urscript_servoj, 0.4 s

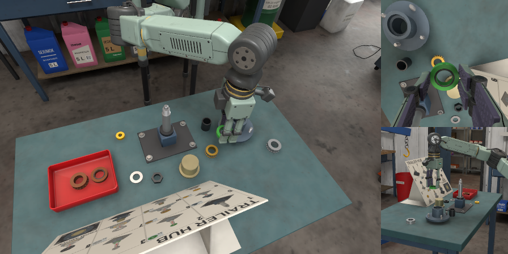R joints 32 111 -79 76 -71 104 -41, 783 89 160, 1 1 -100, 100 -2 1, 44. Torso joints 607. Base. Camera 1107 -88 642, -57 14 -81, 15 99 7
servoj([0.5593, 1.9436, -1.3853, 1.3222, -1.2449, 1.8212, -0.7088])
rq_move(161)
set_torso([0.607])
set_base([0.000, 0.000, 0.0000])

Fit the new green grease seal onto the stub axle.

servoj([0.7872, 1.9864, -1.2707, 1.4410, -1.1716, 1.8963, -0.7649])
rq_move(184)
